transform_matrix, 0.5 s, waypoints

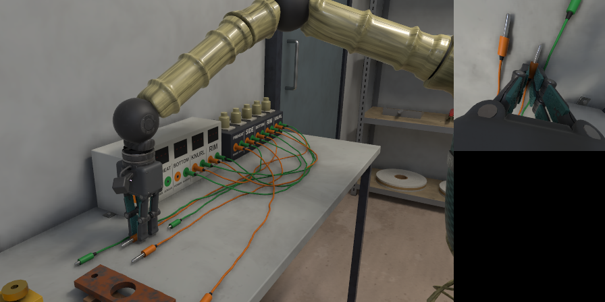R 795 152 22, 1 1 -100, 95 -30 1, 13. Camera 423 799 433, 26 -91 -32, -96 -28 -1
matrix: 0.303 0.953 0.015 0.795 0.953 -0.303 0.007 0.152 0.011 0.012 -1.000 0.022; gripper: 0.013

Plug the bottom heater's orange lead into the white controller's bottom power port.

matrix: 0.303 0.953 0.014 0.780 0.953 -0.303 0.009 0.158 0.013 0.010 -1.000 0.022; gripper: 0.000
